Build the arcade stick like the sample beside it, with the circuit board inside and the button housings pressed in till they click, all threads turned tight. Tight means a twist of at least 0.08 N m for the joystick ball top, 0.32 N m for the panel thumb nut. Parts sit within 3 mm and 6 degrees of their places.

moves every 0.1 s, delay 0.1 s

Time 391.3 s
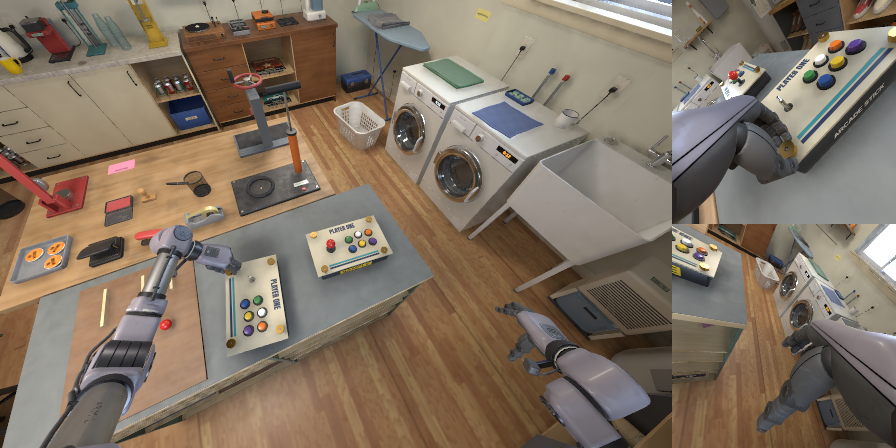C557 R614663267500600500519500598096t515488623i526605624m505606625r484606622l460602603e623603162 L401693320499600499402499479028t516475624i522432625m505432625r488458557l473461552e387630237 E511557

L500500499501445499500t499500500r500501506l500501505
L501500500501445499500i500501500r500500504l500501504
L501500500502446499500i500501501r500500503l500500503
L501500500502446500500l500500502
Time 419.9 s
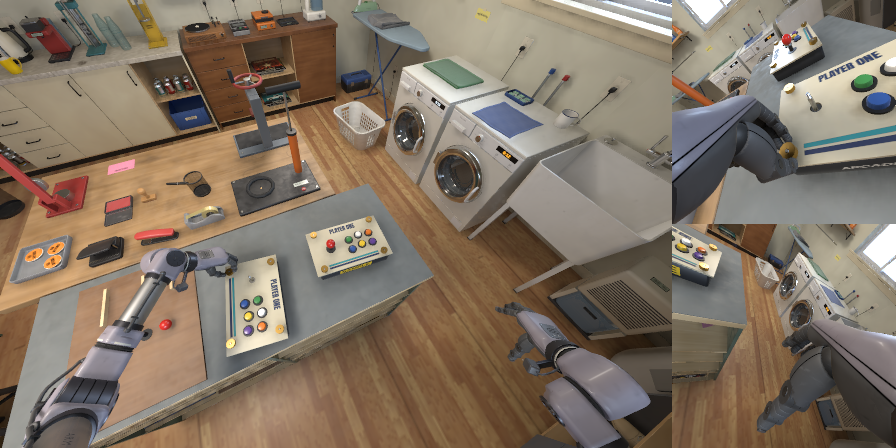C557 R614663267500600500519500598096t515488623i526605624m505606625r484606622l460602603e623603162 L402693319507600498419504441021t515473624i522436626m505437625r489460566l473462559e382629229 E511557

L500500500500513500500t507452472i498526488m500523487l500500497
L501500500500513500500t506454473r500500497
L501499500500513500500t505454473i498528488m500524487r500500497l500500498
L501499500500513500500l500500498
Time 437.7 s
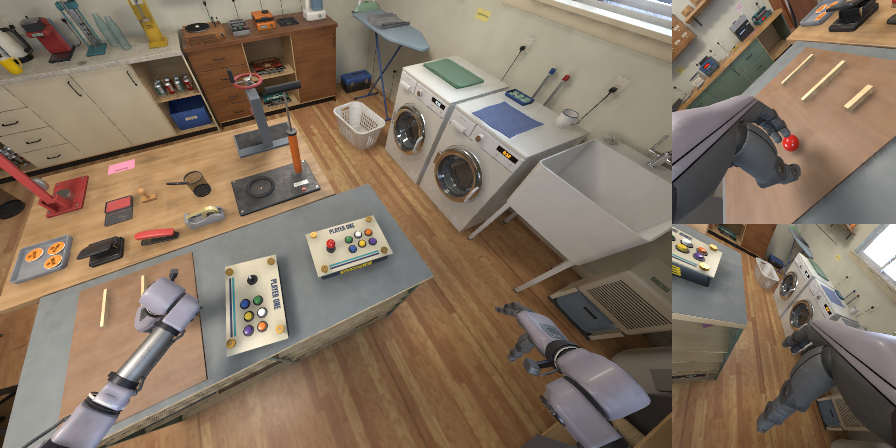C557 R614663266500600500519500598096t515488623i526605624m505606625r484606622l460602603e623603162 L362691280500600500596500527042t515482624i523425626m505425625r489460566l473462559e381631206 E511557

L481513491500496500500
L492510495
hold
L500500500
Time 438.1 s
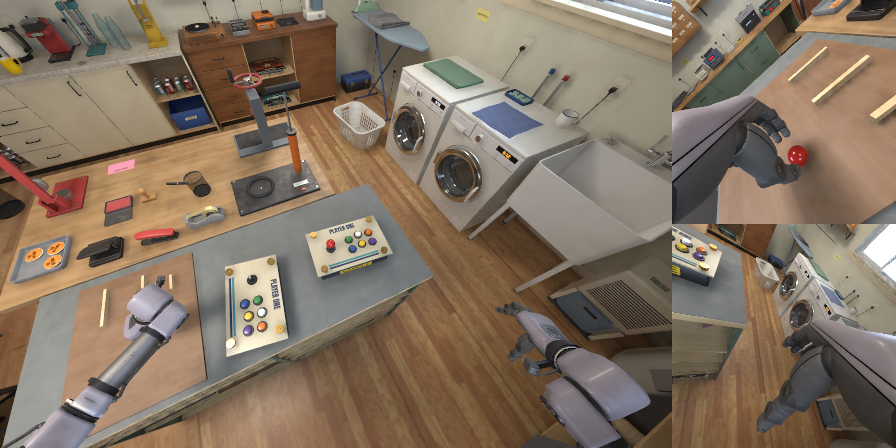C557 R614663266500600500519500598096t515488623i526605624m505606625r484606622l460602603e623603162 L355695276500600501595500532042t515482624i523425626m505425625r489460566l473462559e375625204 E511557

hold
L500501500
L500509500
L499516500
L500518499
L499516499
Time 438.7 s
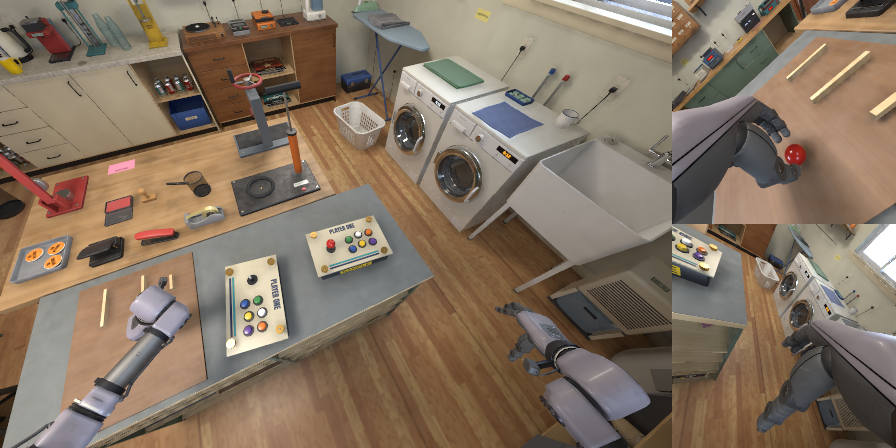C557 R614663266500600500519500598096t515488623i526605624m505606625r484606622l460602603e623603162 L354698276500600500595499532042t515482624i523425626m505425625r489460566l473462559e378628204 E511557

L500512500
L500508500
hold
hold
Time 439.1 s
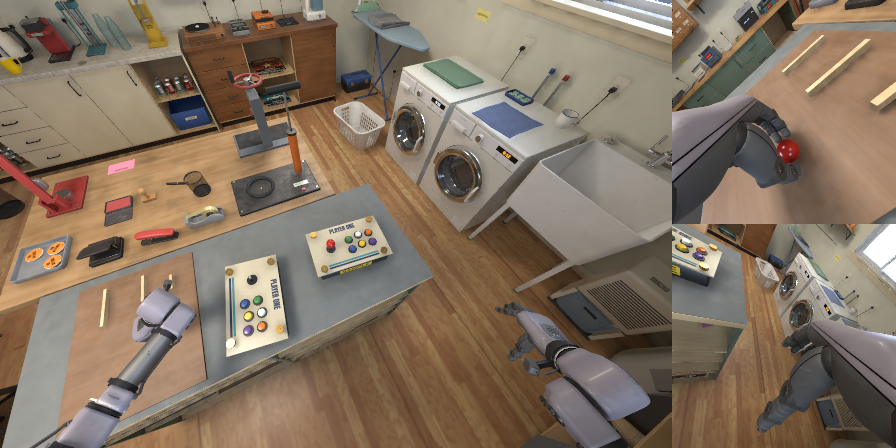C557 R614663266500600500519500598096t515488623i526605624m505606625r484606622l460602603e623603162 L354704276500600500595500532042t515482624i523425626m505425625r489460566l473462559e382632205 E511557

hold
Lt500496500i500504500m500503500
L500500500499499500500t500494500i499505500m500505500
L500500500499498500500i499505500m500505500
L500500500500498500500t500496500i499506500m500505500
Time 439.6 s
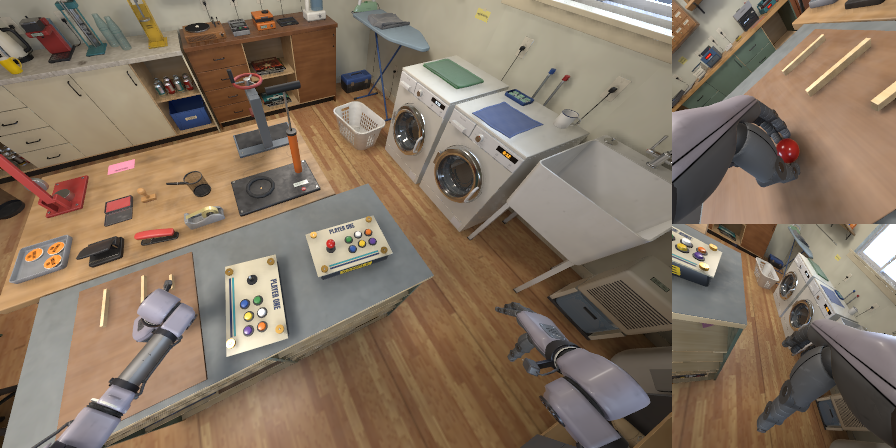C557 R614663266500600500519500598096t515488623i526605624m505606625r484606622l460602603e623603162 L354704276500600500595500532036t515479624i523428626m505427625r489460566l473462559e382632205 E511557

L500500500t500496500i499506500m500505500
L500500500500499500500t500501500i499506500m500505500
L500500500500498500500t500499500i500502500m500501500
L500500500500498500500t501492499i500504499m500502499r500500499
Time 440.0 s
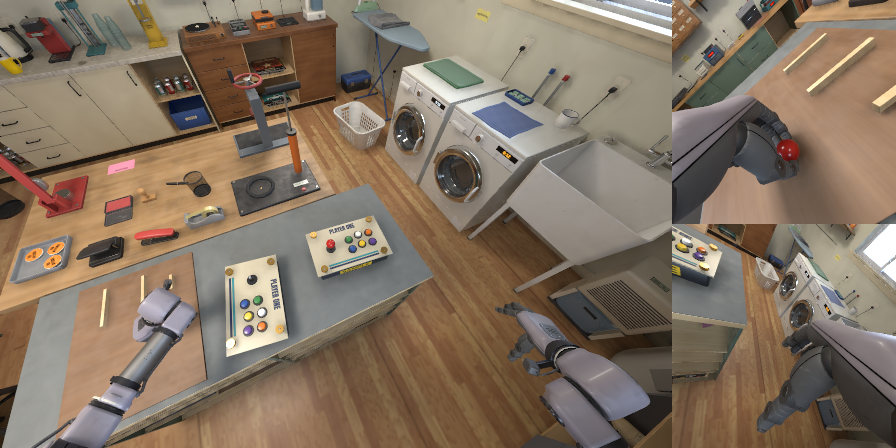C557 R614663266500600500519500598096t515488623i526605624m505606625r484606622l460602603e623603162 L354704276500600500594500535030t515477625i522433626m505433626r489460566l473462559e383632206 E511557

Lt501483496i500505498m500504498r500500497l500500497
L500500500500499500500t502480495i499508497m500507497
L500500500500498500500t501482495i499509497r500500497
L500499500i499511497m500509497r500500497l500500498
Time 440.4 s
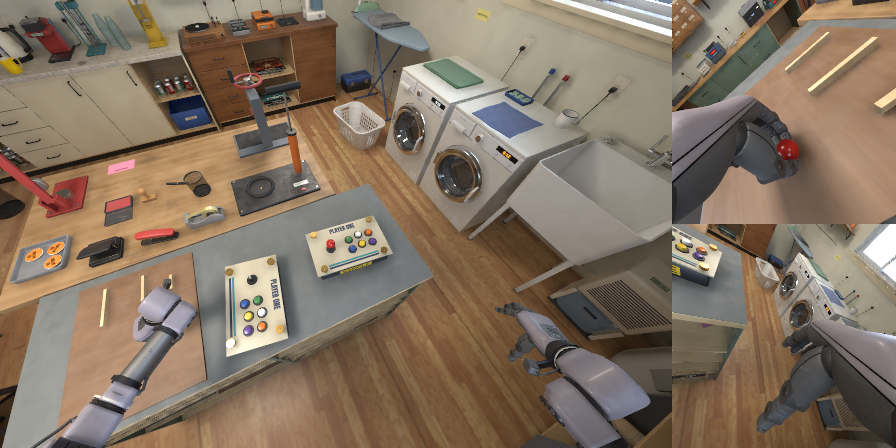C557 R614663266500600500519500598096t515488623i526605624m505606625r484606622l460602603e623603162 L354704276500600500593500537027t515475624i522433626m505432625r489460563l473462557e383633206 E511557

L501493500500499500500l500500498
L500486500r500500497l500500498
L499483500
L499485500t502482495r500499497l500499498
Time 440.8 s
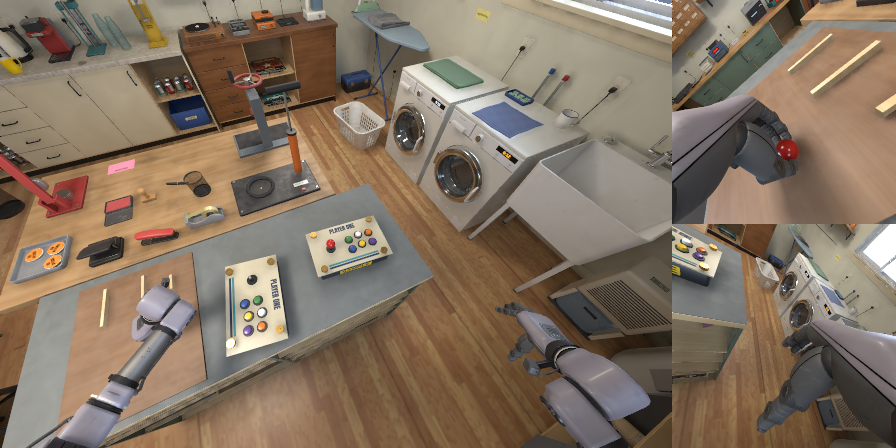C557 R614663267500600500519500598096t515488623i526605624m505606625r484606622l460602603e623603162 L354701276500600500592500538027t514475624i522433625m505433625r489460560l473462555e381631206 E511557

L500491500
hold
Lr500499499l500499498
hold
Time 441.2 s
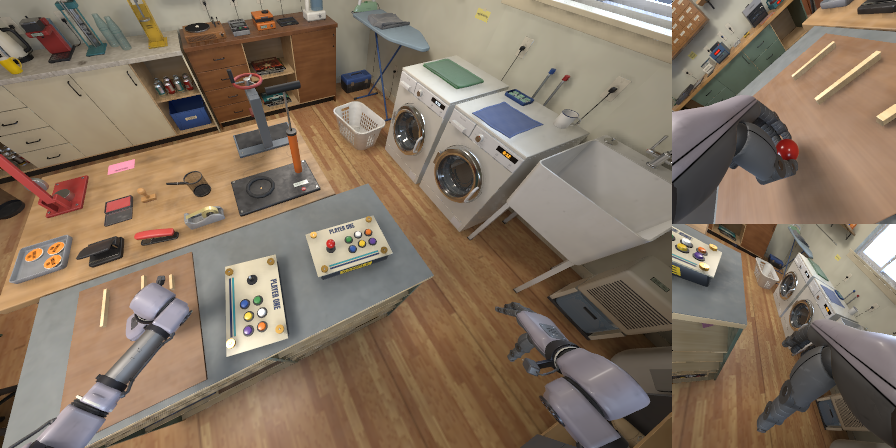C557 R614663266500600500519500598096t515488623i526605624m505606625r484606622l460602603e623603162 L354697276500600500592500538027t514475624i522433625m505433625r488459557l473461553e378627206 E511557

B499500500
Lt503482495r500499499l500499499 B491499500
B476496500
L500500498 B460494500
B450492500
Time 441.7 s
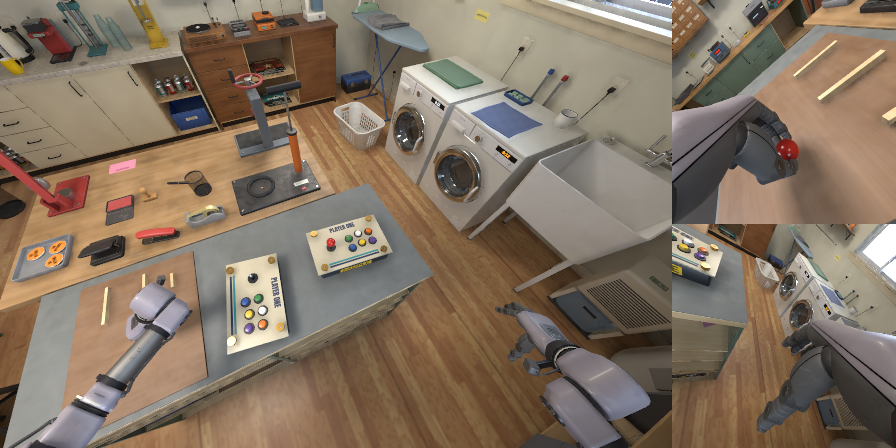C557 R619667269500600500520500598096t515488623i526605624m505606625r484606622l460602603e627607163 L358701279500600500592500538027t515475624i522433625m505433625r488457556l472460551e382632208 E511557

B449492501
B455493501
B466495500
B483498500
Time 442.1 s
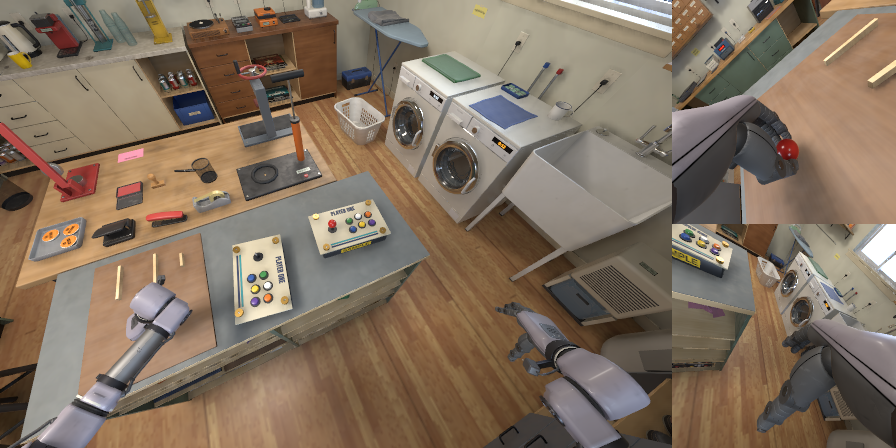C557 R615668264500600500521500598096t515488623i526605624m505606625r484606622l460602603e623608158 L355702277500600500593500537027t515475624i522433625m505433625r488457556l472460550e378633205 E511557

hold
hold
hold
hold
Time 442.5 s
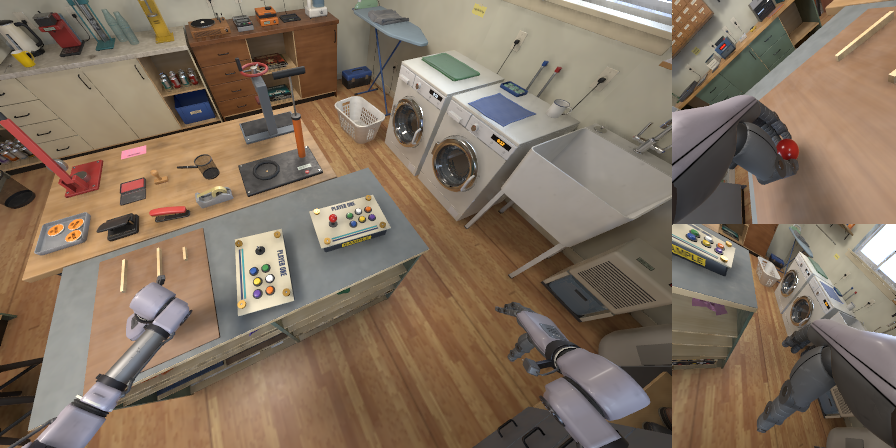C557 R616664271500600500520500598096t515488623i526605624m505606625r484606622l460602603e624604166 L356698281500600500592500538027t515475624i522433625m505433625r488457556l472460550e379629211 E511557

hold
L509497508
L518495517500499500500
L528493526500498500500
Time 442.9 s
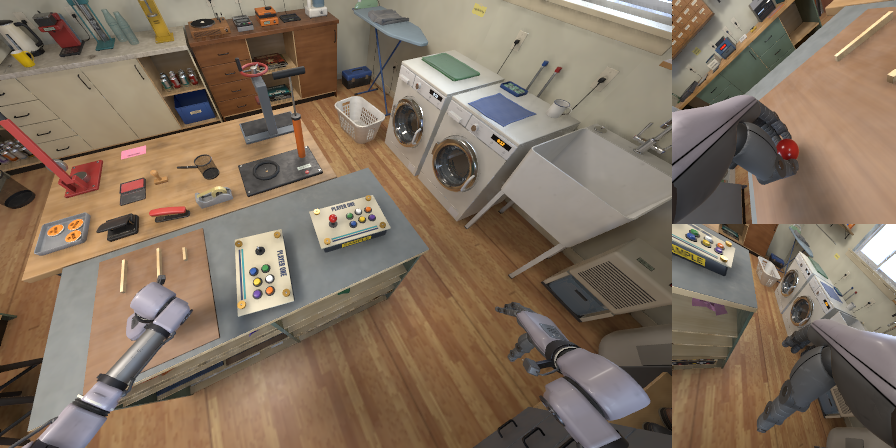C557 R616664271500600500520500598096t515488623i526605624m505606625r484606622l460602603e624604166 L357698282500600500592500538027t515475624i522433625m505433625r488457556l472460550e380630211 E511557

L533491530500497500500
L538490534500497500500
L539490536500497500500
L539490536
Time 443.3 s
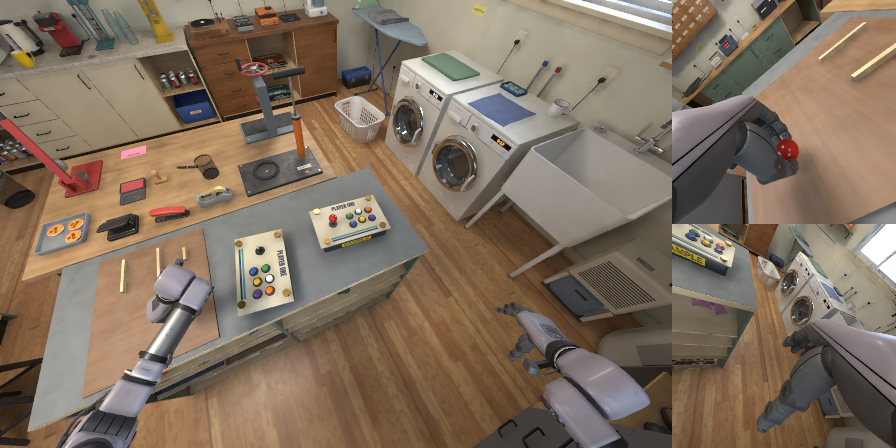C557 R616664271500600500520500598096t515488623i526605624m505606625r484606622l460602603e624604166 L370694294500600500591500541027t515475624i522433625m505433625r488457556l472460550e395641222 E511557

L539490536500498500500
L538491535500497501500
L538490535500497501500
L538490535500497500500
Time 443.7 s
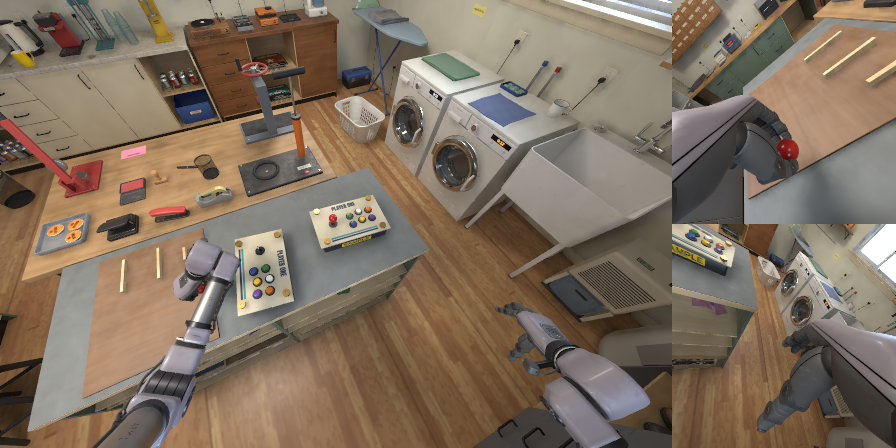C557 R616664271500600500520500598096t515488623i526605624m505606625r484606622l460602603e624604166 L386690309500600500589500545027t515475624i522433625m505433625r488457556l472460550e414647239 E511557

L538490535500497500500
L538490535500497500500
L539490536
L538490536501498500500t501482495
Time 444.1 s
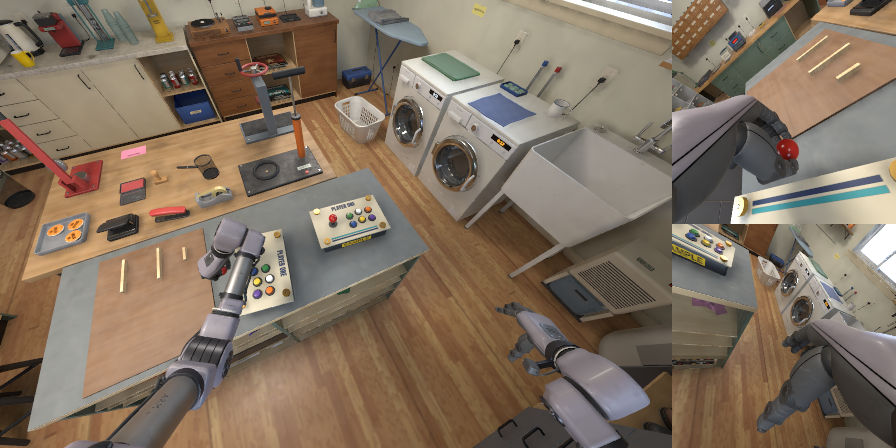C557 R616664271500600500520500598096t515488623i526605624m505606625r484606622l460602603e624604166 L405685326500600499587500549027t515475624i522433625m505433625r488457556l472460550e435642259 E511557

L538490535501497500500
L536491533500497500500
L533492531500498500500
L526497524
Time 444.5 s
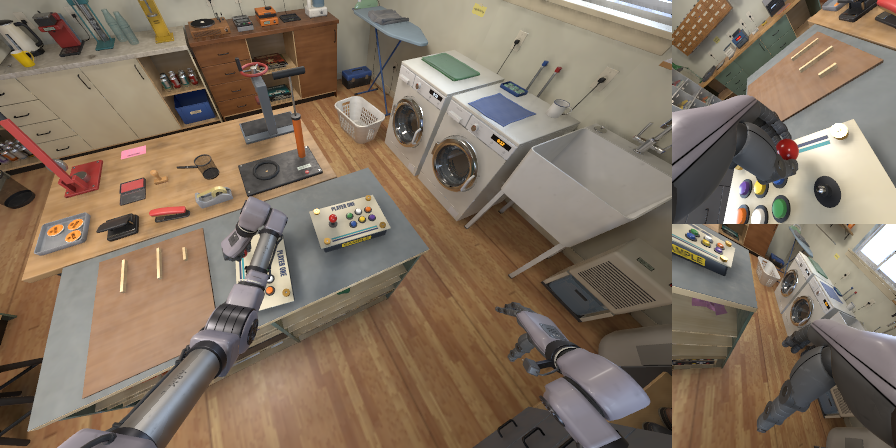C557 R616664271500600500520500598096t515488623i526605624m505606625r484606622l460602603e624604166 L418682339500600500586500552027t515475624i522433625m505433625r488457556l472460550e445634271 E511557

L517502515501499499500
L509504507
hold
L500501500500500500500
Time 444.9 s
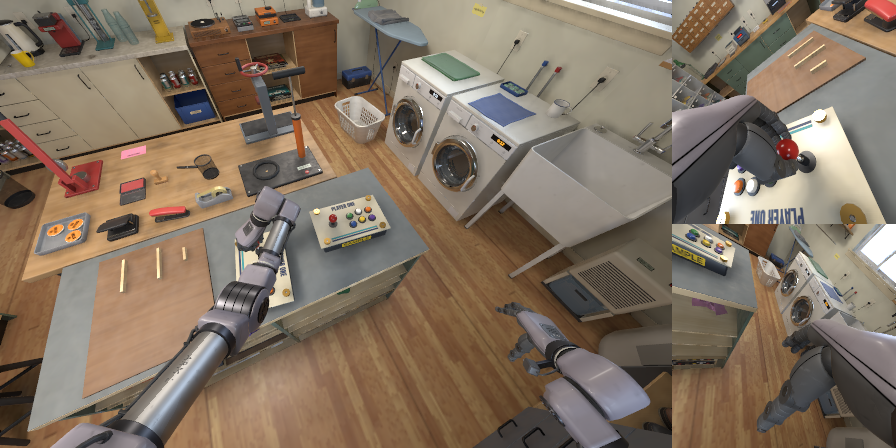C557 R616664271500600500520500598096t515488623i526605624m505606625r484606622l460602603e624604166 L426681346500600500585500553027t515475624i522433625m505433625r488457556l472460550e451625279 E511557

hold
hold
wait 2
L500501500
L500503500
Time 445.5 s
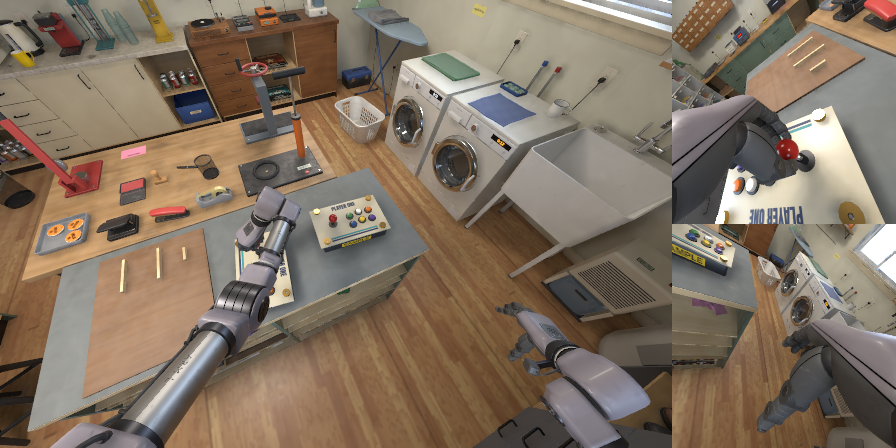C557 R616664271500600500520500598096t515488623i526605624m505606625r484606622l460602603e624604166 L426681346500600500585500553027t515475624i522433625m505433625r488457556l472460550e451625279 E511557

L500505500
L500506501
L500505501
L500503500
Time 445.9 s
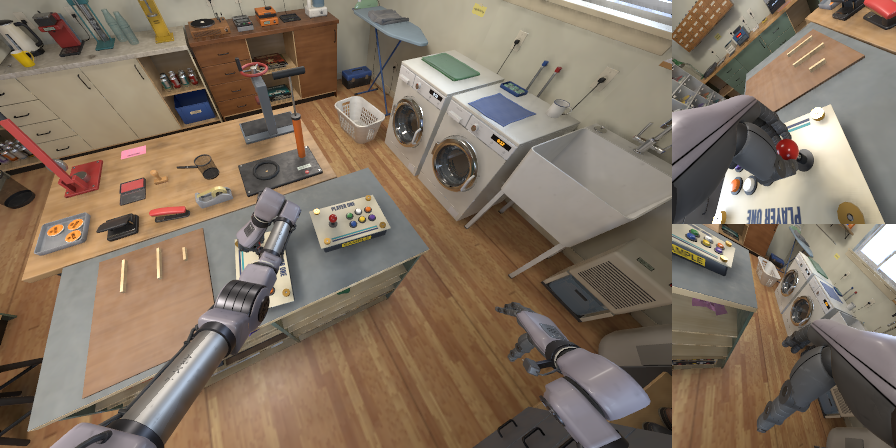C557 R616664271500600500520500598096t515488623i526605624m505606625r484606622l460602603e624604166 L426684346500600500585500553027t515475624i522433625m505433625r488457556l472460550e451624279 E511557

L500502500
L500503500
L500503500
L500503500
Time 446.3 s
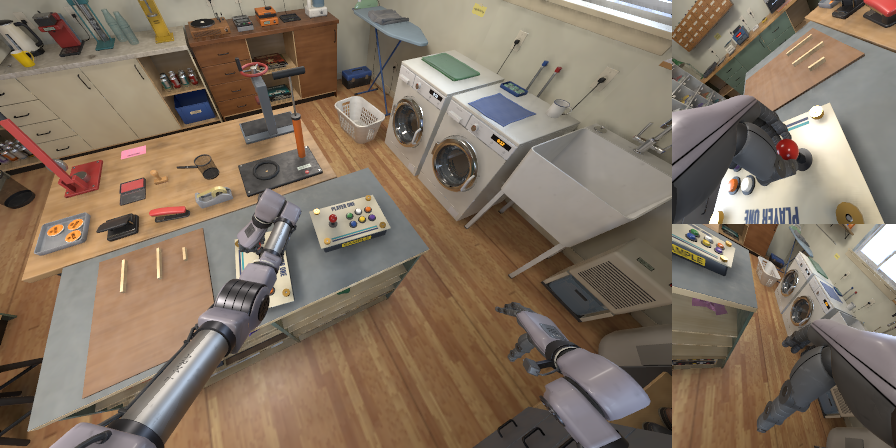C557 R616664271500600500520500598096t515488623i526605624m505606625r484606622l460602603e624604166 L426685346500600500585500553027t515475624i522433625m505433625r488457556l472460550e451624279 E511557

hold
hold
L500501500
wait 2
L500501500500508500500t503481495m500509497
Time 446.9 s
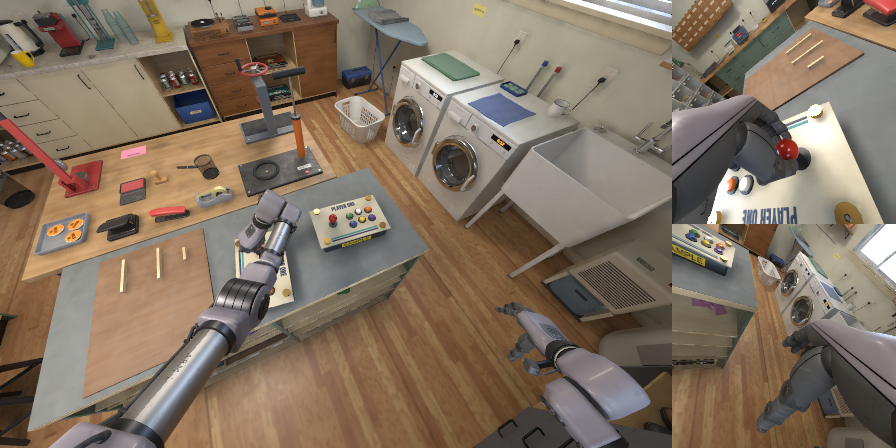C557 R616664271500600500519500598096t515488623i526605624m505606625r484606622l460602603e624604166 L426686347500600500585500553027t515475624i522433625m505433625r488457556l472460550e451624280 E511557

L500501499499518500500t503480494i499511497m500510496
L501501499500533500500
L501501500500547500500
L500501499500553500500
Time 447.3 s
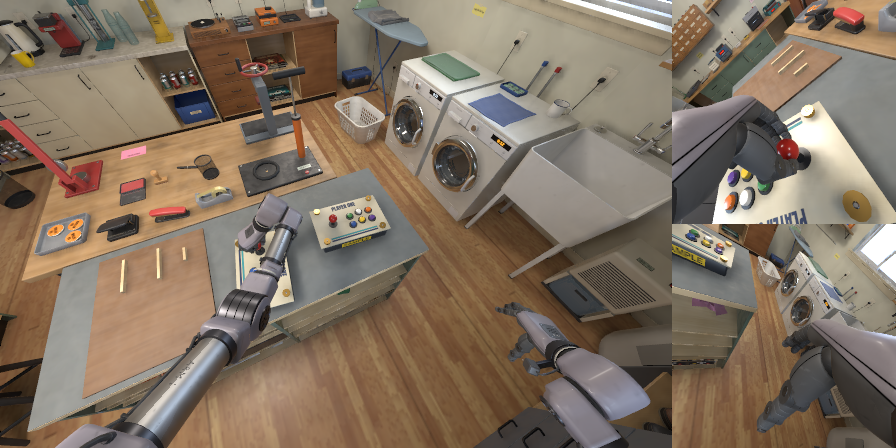C557 R616664271500600500520500598096t515488623i526605624m505606625r484606622l460602603e624604166 L426686347500600500595500530026t516475624i522433625m505433625r488457556l472460550e451631273 E511557

L500501499500555500500
L500501499501556500500
L501500499501556500500
L500500499500556500500
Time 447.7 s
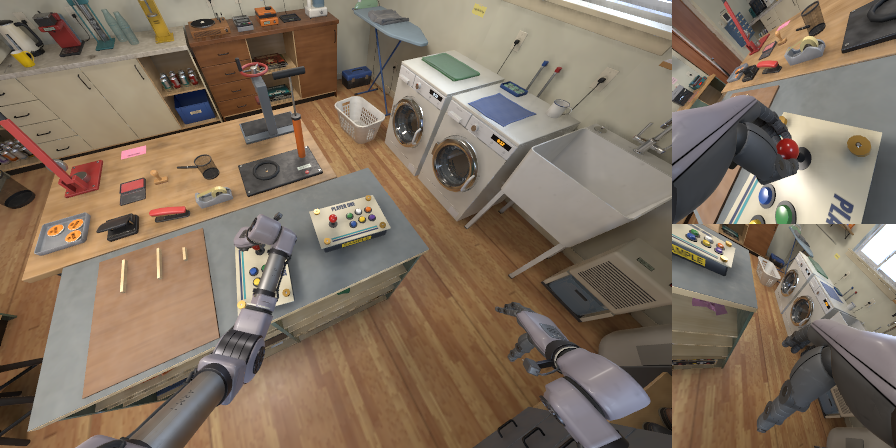C557 R616664271500600500519500598096t515488623i526605624m505606625r484606622l460602603e624604166 L426686347500600499589499455026t516475624i522433625m505433625r488457556l472460550e446645254 E511557

L500500499500555500500
L500500500501555499500
L500500500501556499500
L500500499500555499500
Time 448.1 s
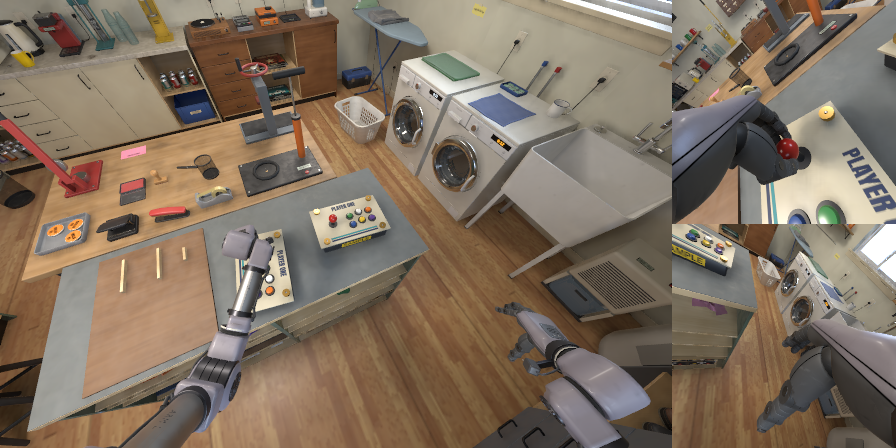C557 R616664271500600500519500598096t515488623i526605624m505606625r484606622l460602603e624604166 L426686346500600499530499405026t516475624i522433625m505433625r488457556l472460550e432650243 E511557

L500500499500555499500
L500500500500554499500
L500500500500555499500
L499500500500556499500
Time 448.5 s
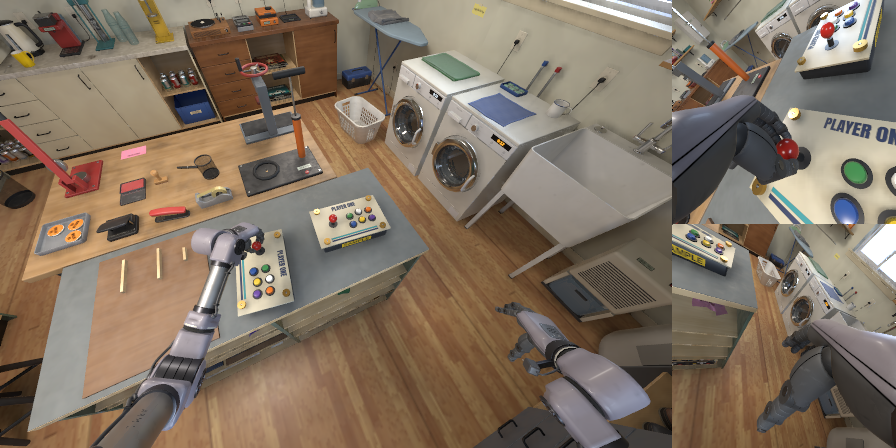C557 R616664271500600500519500598096t515488623i526605624m505606625r484606622l460602603e624604166 L426686346499600499454499411026t516475624i522433625m505433625r488457556l472460550e414645246 E511557

L499500500500556499500
L500500500499555499500t500480494m500509497
L500500500499553500500
L500500500500544500500
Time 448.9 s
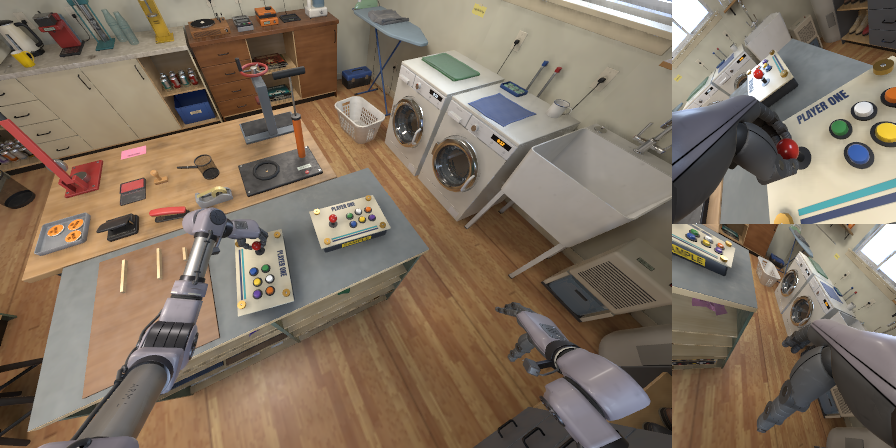C557 R616664271500600500520500598096t515488623i526605624m505606625r484606622l460602603e624604166 L426686347499600500404499471026t516475624i522433625m505433625r488457556l472460550e413634263 E511557

L500500499500534500500
L500500499499529500500
L500500500499526500500
L501500500499517500500
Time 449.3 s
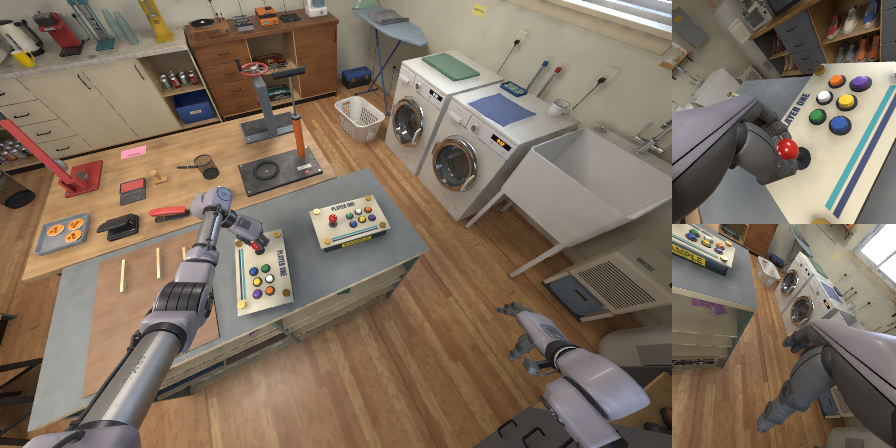C557 R616664271500600500520500598096t515488623i526605624m505606625r484606622l460602603e624604166 L426686346500600500403500525026t515475624i522433625m505433625r488457556l472460550e422621280 E511557

hold
L500500499500502501500
Lt502482496i499510498m500509497
Lt502486497i499508498m500507498
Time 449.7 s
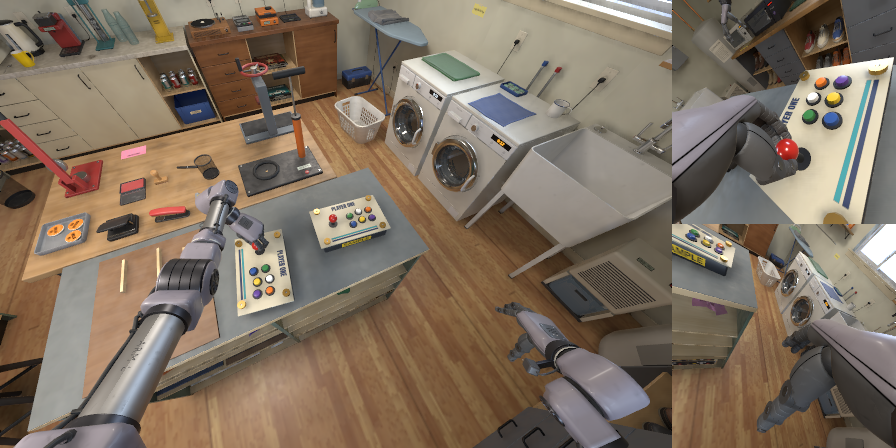C557 R616664271500600500520500598096t515488623i526605624m505606625r484606622l460602603e624604166 L426686346500600500408500539026t514475624i522433625m505433625r488457556l472460550e426612287 E511557

Lt502489498i500507499m500506499
L500501500500499500500t500495499i500502499m500502499
L500502501500498500500t500499500i500499500m500499500
L500501501500497500500t500500499
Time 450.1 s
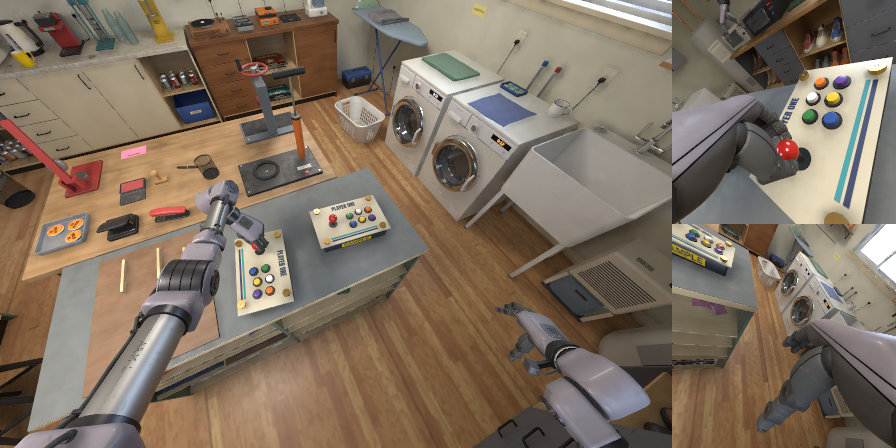C557 R616664271500600500519500598096t515488623i526605624m505606625r484606622l460602603e624604166 L426686346500600500408500539028t515476624i522433626m505433625r488457556l472460550e426613287 E511557

L500500501500495500500i500499500m500499500
L500501500500487500500t500501500m500499500
L500500500500477500500t500502500i500498500m500497500
L500500499500470500500t500505501i501494500m500495500r500501502l500501502
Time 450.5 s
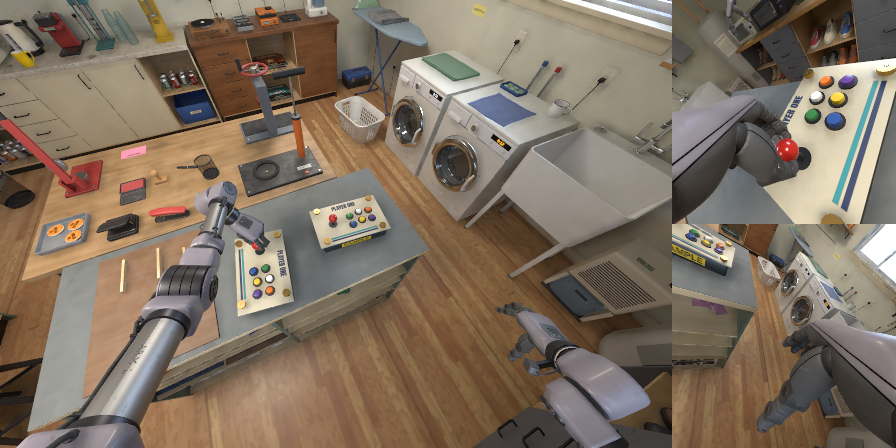C557 R616664271500600500520500598096t515488623i526605624m505606625r484606622l460602603e624604166 L426686347500600500405500530031t515477624i522431626m505431625r488457556l472460550e424617283 E511557

L500500499500465500500t500503500r500502506l500501504
L500500500500456499500i500497500r500503507l500501504
L500500499501450499500r500502506l500501505
L500500499501447499500r500501504l500501504
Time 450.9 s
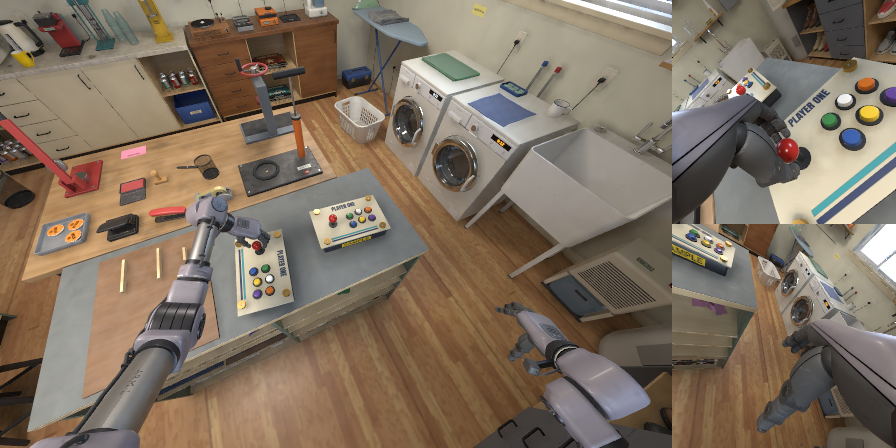C557 R616664271500600500519500598096t515488623i526605624m505606625r484606622l460602603e624604166 L426686347499600499402499480040t515481624i523425626m505426625r489459561l472461554e414632266 E511557

L501500500501448499500r500500503l500501504
L500500501501448500500l500501503
L500500500501447500500
L500500500501447500500
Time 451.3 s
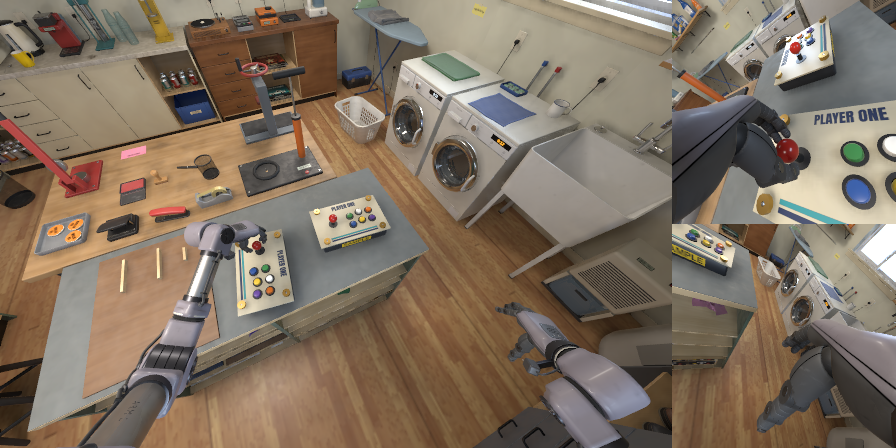C557 R616664271500600500520500598096t515488623i526605624m505606625r484606622l460602603e624604166 L426686347500600499443499418039t515480624i523426626m505426625r489460565l473462559e412643248 E511557

L500501500501447501500
L501501501500447501500
L500501501500448501500
L500500501500448501500
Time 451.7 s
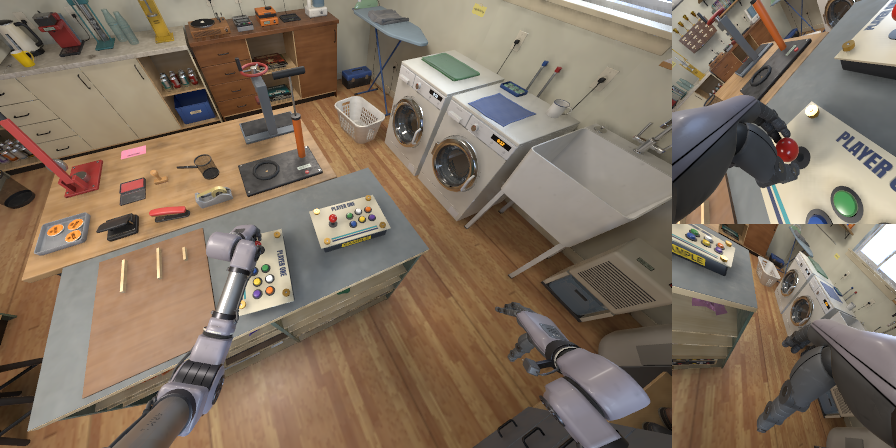C557 R616664271500600500520500598096t515488623i526605624m505606625r484606622l460602603e624604166 L427686346502600500525499403039t515480624i523426626m505426625r489460566l473462560e432650243 E511557

L500500501499447502500
L501500501499448502500
L501500501499448501500
L500500500499448501500
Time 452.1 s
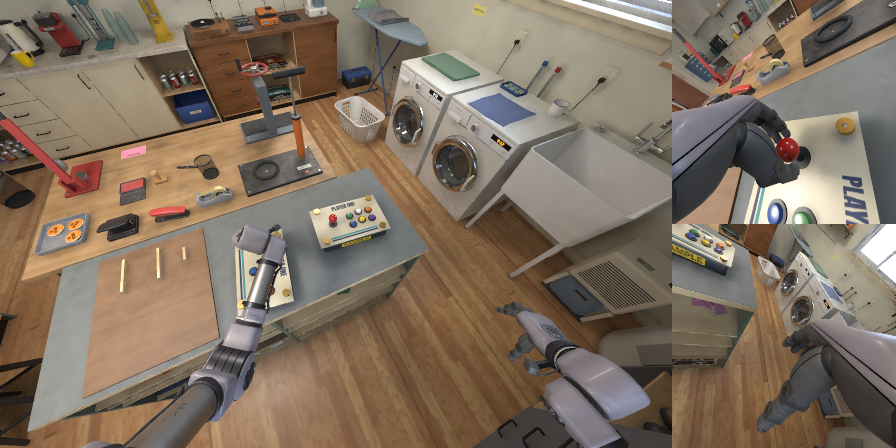C557 R616664271500600500520500598096t515488623i526605624m505606625r484606622l460602603e624604166 L426686347501600500580499440039t515480624i523426626m505426625r489460566l473462560e443647250 E511557

L500499501499448501500
L500499501499448501500
L500500500499448501500
L500500500499451501500
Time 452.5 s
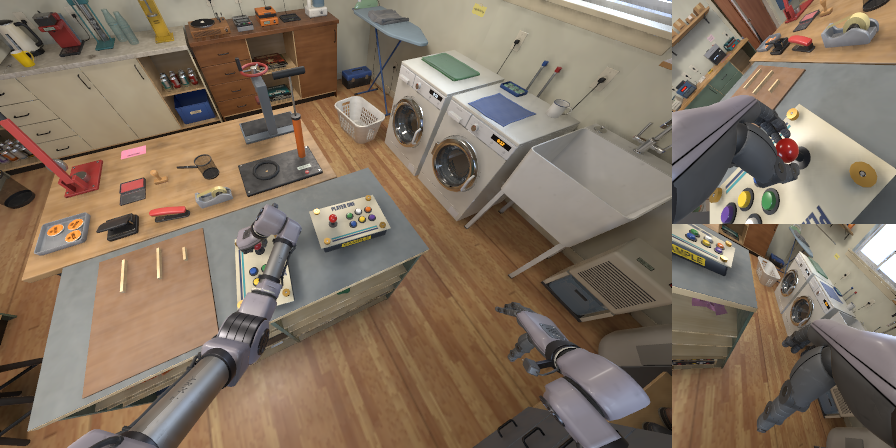C557 R616664271500600500520500598096t515488623i526605624m505606625r484606622l460602603e624604166 L427686347501600501599499511039t515480624i523426626m505426625r489460566l473462560e450636267 E511557

L500500500499460500500
L500499500499477500500
L500499499
hold
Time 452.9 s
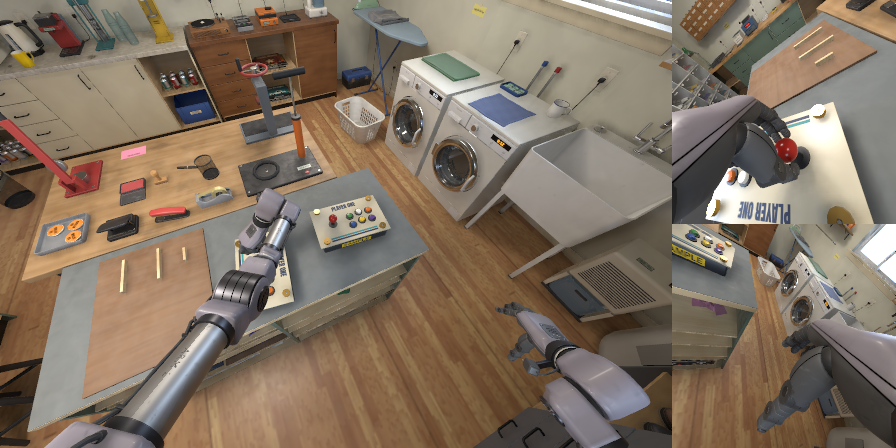C557 R616664271500600500520500598096t515488623i526605624m505606625r484606622l460602603e624604166 L426686347500600501578500562039t515480624i523426626m505426625r489460566l473462560e451619284 E511557

hold
L500499501500502500500t500498500i500503500m500502500
L500500500500503500500t500496500i499506500m500505500
L500500500500504500500t500496500
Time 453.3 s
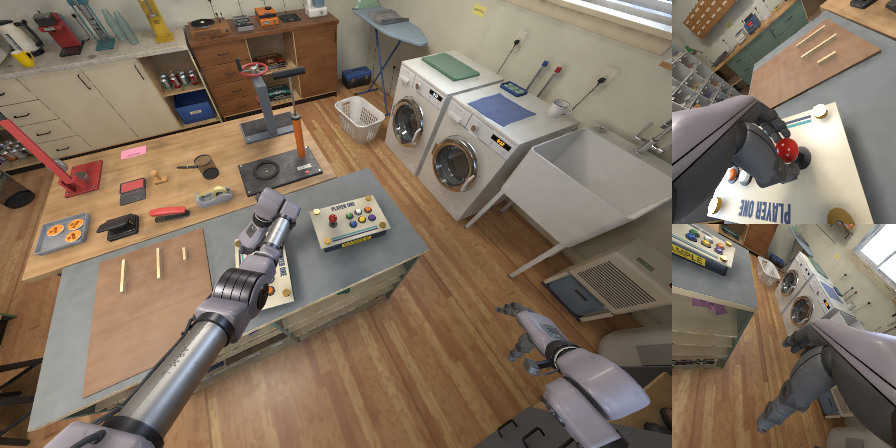C557 R616664271500600500520500598096t515488623i526605624m505606625r484606622l460602603e624604166 L426686347500600500579500562039t515480624i523427626m505427625r489460566l473462560e451619284 E511557

L500500500500507500500t500496501i499506500m500505500
L500500501500524500500t500501500i499506500m500505500
L500501500500542500500i500502499m500505500
L501501498500551500500t501497499i500503499m500501499
